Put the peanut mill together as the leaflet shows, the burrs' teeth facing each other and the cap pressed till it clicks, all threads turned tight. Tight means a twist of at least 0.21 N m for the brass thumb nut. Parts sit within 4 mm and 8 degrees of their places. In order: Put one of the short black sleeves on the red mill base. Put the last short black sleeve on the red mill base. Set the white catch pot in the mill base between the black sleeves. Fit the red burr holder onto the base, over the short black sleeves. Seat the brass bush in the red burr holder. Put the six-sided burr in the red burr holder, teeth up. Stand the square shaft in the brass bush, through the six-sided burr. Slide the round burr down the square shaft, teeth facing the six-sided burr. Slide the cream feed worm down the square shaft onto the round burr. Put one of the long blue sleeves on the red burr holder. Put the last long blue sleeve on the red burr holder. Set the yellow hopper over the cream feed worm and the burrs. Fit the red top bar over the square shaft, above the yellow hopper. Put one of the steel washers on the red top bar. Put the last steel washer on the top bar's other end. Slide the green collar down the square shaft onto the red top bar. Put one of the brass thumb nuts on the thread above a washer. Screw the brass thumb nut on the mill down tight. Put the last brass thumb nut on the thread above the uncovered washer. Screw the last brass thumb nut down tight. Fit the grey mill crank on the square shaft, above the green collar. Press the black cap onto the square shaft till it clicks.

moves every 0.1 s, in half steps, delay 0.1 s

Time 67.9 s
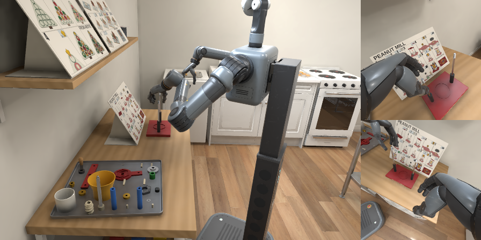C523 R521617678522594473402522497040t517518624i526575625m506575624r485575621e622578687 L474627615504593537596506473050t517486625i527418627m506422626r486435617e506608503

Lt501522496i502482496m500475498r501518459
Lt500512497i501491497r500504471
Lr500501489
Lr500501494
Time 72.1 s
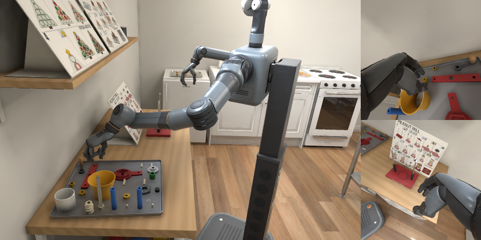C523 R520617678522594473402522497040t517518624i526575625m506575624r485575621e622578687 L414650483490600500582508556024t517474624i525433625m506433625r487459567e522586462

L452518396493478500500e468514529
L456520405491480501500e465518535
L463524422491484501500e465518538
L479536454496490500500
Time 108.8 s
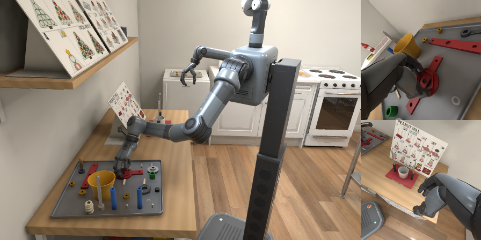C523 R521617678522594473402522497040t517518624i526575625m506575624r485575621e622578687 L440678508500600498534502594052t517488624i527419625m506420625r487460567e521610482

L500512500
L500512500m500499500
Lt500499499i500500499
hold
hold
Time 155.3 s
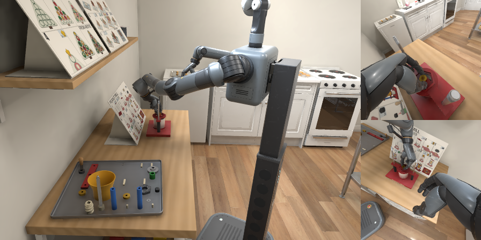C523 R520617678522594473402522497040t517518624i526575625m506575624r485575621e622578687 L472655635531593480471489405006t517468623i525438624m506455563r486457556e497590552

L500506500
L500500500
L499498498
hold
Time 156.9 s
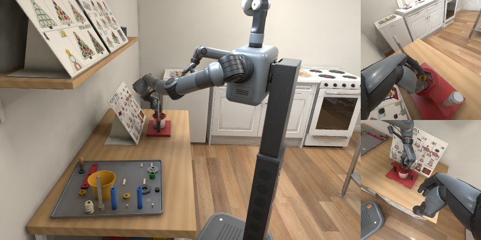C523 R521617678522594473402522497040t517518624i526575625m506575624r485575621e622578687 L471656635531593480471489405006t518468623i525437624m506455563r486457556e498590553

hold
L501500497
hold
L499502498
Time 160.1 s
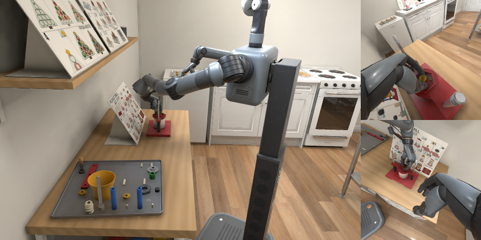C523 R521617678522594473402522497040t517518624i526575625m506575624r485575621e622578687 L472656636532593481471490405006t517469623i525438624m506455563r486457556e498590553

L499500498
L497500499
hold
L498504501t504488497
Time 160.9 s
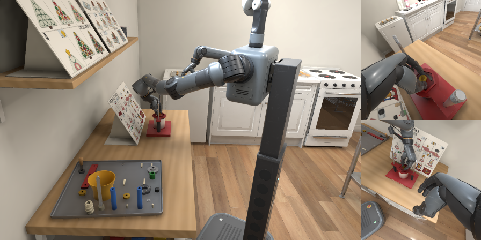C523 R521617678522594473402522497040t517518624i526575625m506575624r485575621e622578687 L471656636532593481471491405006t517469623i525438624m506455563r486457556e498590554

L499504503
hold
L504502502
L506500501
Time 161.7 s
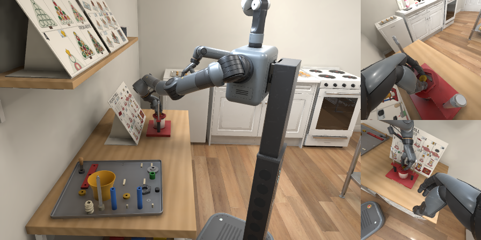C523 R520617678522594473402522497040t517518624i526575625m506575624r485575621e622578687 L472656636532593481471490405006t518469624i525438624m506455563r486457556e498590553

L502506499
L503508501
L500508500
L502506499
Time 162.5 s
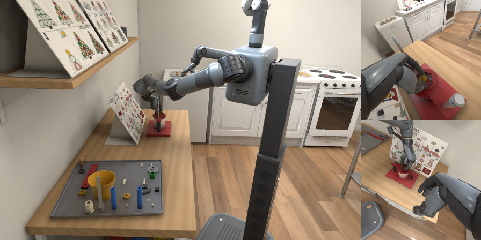C523 R521617678522594473402522497040t517518624i526575625m506575624r485575621e622578687 L472656636532593481471490405006t517469623i525438624m506455563r486457556e498591552

L500502493
L497500495
hold
L496502500t502488496
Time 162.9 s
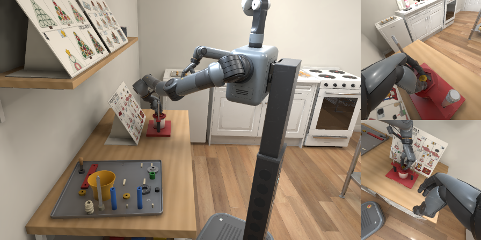C523 R521617678522594473402522497040t517518624i526575625m506575624r485575621e622578687 L472656635532593481471490405006t517469623i525438624m506455563r486457556e498591552

L497504499
L499506498
L500506500
hold
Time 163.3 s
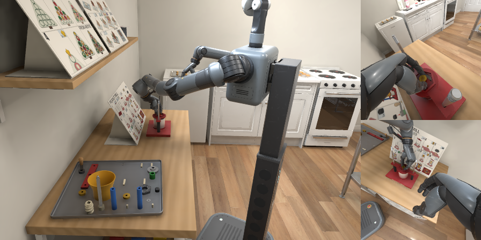C523 R521617678522594473402522497040t517518624i526575625m506575624r485575621e622578687 L472656635532593481471491405006t517469623i525438624m506455563r486457556e498591552

L497504499
L494504499
L496504500
L497502502
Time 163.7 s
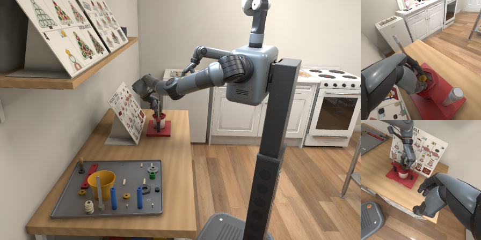C523 R521617678522594473402522497040t517518624i526575625m506575624r485575621e622578687 L471656635532593481471491405006t517469623i525438624m506455563r486457556e498590553

L497500502
hold
L498498504
L499500506
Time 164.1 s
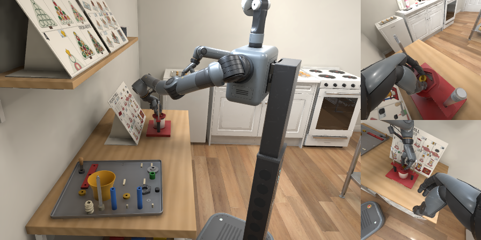C523 R521617678522594473402522497040t517518624i526575625m506575624r485575621e622578687 L471656635532593481471491405006t517469623i525438624m506455563r486457556e498590554

L499502503
L500504500
L500506500
hold
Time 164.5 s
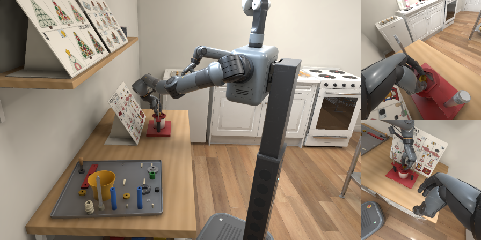C523 R521617678522594473402522497040t517518624i526575625m506575624r485575621e622578687 L471656636532593481471491405006t517469623i525438624m506455563r486457556e498589555

L501508497
L502506499
L503504501
hold
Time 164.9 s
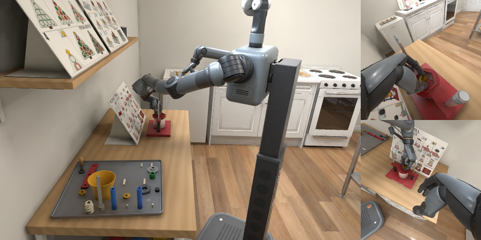C523 R521617678522594473402522497040t517518624i526575625m506575624r485575621e622578687 L471656636532593481471491405006t517469623i525438624m506455563r486457556e498589555

L503502501
L506500501
L507502503
L504500502
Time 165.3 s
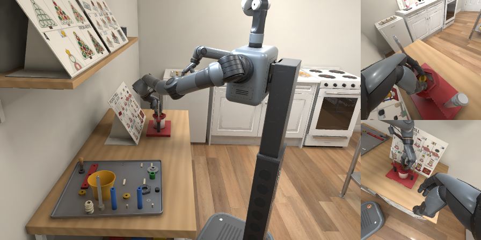C523 R520617678522594473402522497040t517518624i526575625m506575624r485575621e622578687 L472656636532593481471490405006t517469623i525439624m506455563r486457556e498590554

L505500504
L505502504
L502504503
L504506502
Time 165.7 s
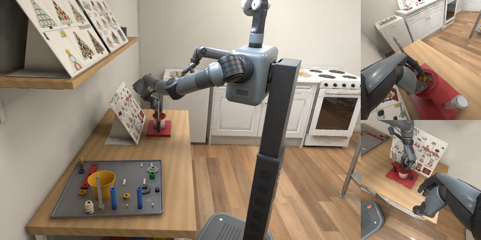C523 R520617678522594473402522497040t517518624i526575625m506575624r485575621e622578687 L472656636532593481471490405006t516470623i525439624m506455563r486457556e498590554

L504506502
L503508501
hold
L502508499
L500506500
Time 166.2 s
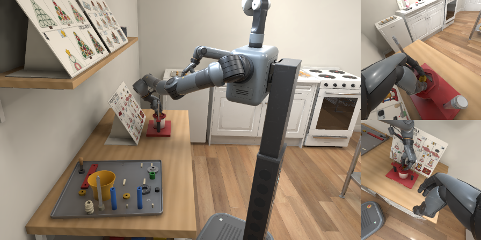C523 R521617678522594473402522497040t517518624i526575625m506575624r485575621e622578687 L472656636531593481471490405006t517470623i525439624m506455563r486457556e498590554

L506504501
hold
L503502501
L503500498
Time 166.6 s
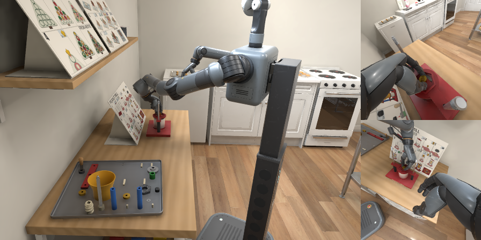C523 R521617678522594473402522497040t517518624i526575625m506575624r485575621e622578687 L472656636531593481471490405006t516470623i525439624m506455563r486457556e498591553

L504500500
L503504501
L503506501
L503506501
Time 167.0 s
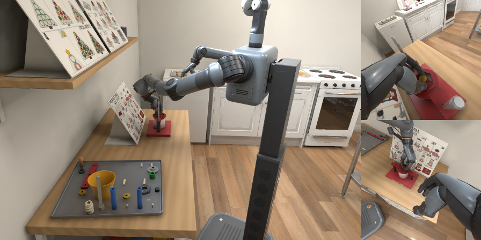C523 R521617678522594473402522497040t517518624i526575625m506575624r485575621e622578687 L472656636532593481471490405006t516470623i525439624m506455563r486457556e498591553

L502508499
L502506499
L503504498
L502504496
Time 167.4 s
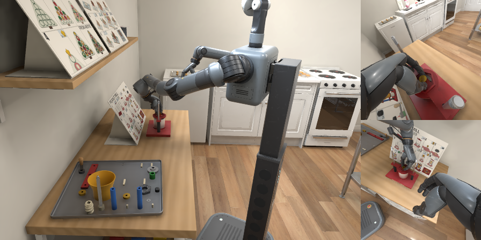C523 R521617678522594473402522497040t517518624i526575625m506575624r485575621e622578687 L472656636531593481471490405006t516470623i525439624m506455563r486457556e498591553

L501502494
L500502493
Lt504487497i499510497
L498500497
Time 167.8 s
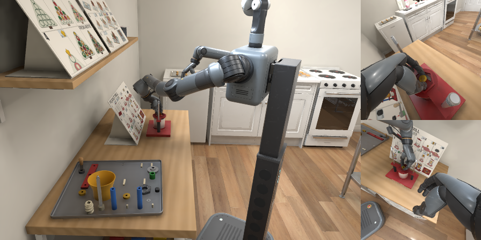C523 R521617678522594473402522497040t517518624i526575625m506575624r485575621e622578687 L472656635532593481471491405006t516469623i525439624m506455563r486457556e498592551

L495500496
L496502498
L499506498
L497506499
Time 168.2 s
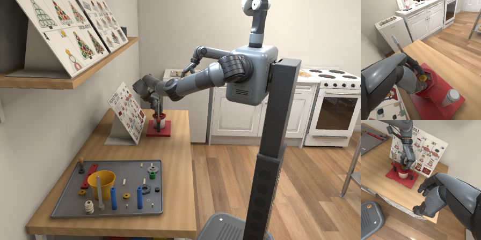C523 R521617678522594473402522497040t517518624i526575625m506575624r485575621e622578687 L472656635532593481471491405005t516468623i525438624m506455563r486457556e498591552

L497506499
hold
L495504496
L493504497
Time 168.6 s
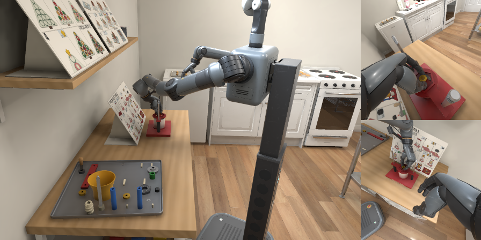C523 R521617678522594473402522497040t517518624i526575625m506575624r485575621e622578687 L472656635532593481471491405005t517468623i525438624m506455563r486457556e498591552

L494502499
L496500500
L497502499
L499504498
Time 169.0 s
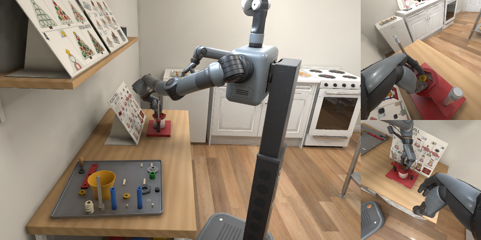C523 R521617678522594473402522497040t517518624i526575625m506575624r485575621e622578687 L471656635532593481471491405005t517468623i525438625m506455563r486457556e498591553

L501506497
hold
L498508497
L499506498
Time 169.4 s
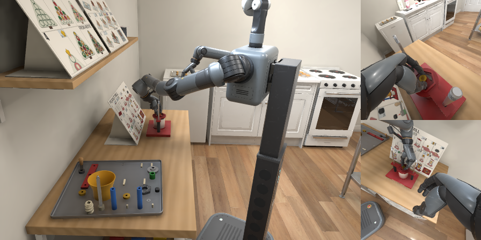C523 R521617678522594473402522497040t517518624i526575625m506575624r485575621e622578687 L471656635532593482471491405005t517468623i525438624m506455563r486457556e498591553

L497504499
hold
L497502499
L497500502
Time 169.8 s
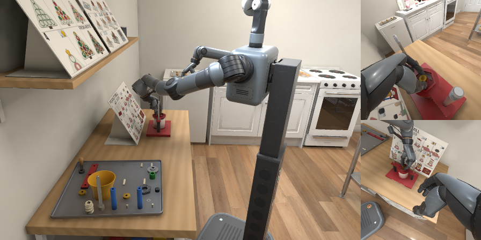C523 R521617678522594473402522497040t517518624i526575625m506575624r485575621e622578687 L471656635532593481471491405005t517468623i525438624m506455563r486457556e498590553

L497502502
L498500504
L498500504
L499502503
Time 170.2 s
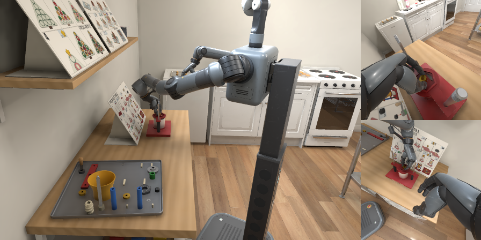C523 R521617678522594473402522497040t517518624i526575625m506575624r485575621e622578687 L471656636532593481471491405006t517469623i525438624m506455563r486457556e498590554

L501504502
hold
L500506500
L502506499
L504504502
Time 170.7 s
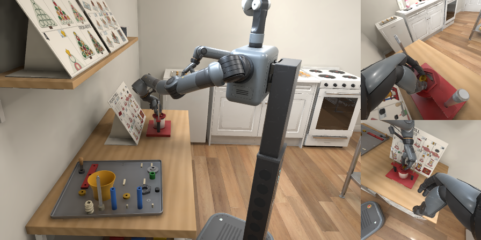C523 R521617678522594473402522497040t517518624i526575625m506575624r485575621e622578687 L471656636532593481471491405006t517469623i525438624m506455563r486457556e499590555

L502502503
hold
L502500503
L505500504
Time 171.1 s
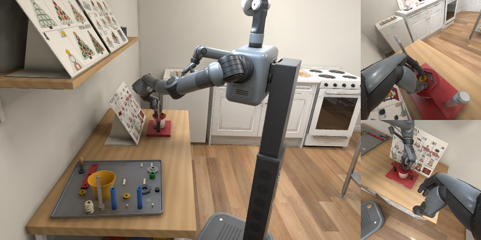C523 R521617678522594473402522497040t517518624i526575625m506575624r485575621e622578687 L471656636532593481471491405006t517469623i525438624m506455563r486457556e499590555

L505502504
L504504502
L502506503
L503506505
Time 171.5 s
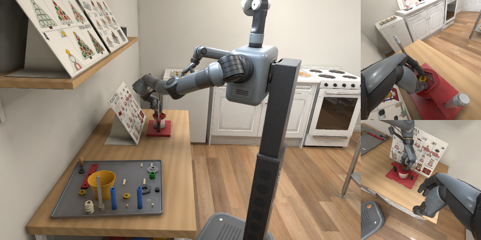C523 R520617678522594473402522497040t517518624i526575625m506575624r485575621e622578687 L471656636532593481471490405006t517469623i525439624m506455563r486457556e499590555

hold
L505502504
L504502502
L503504501
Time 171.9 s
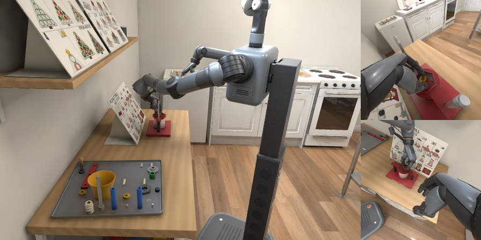C523 R521617678522594473402522497040t517518624i526575625m506575624r485575621e622578687 L471656636532593481471490405006t517470624i525439624m506455563r486457556e499590555

L503506501
hold
L503508501
hold
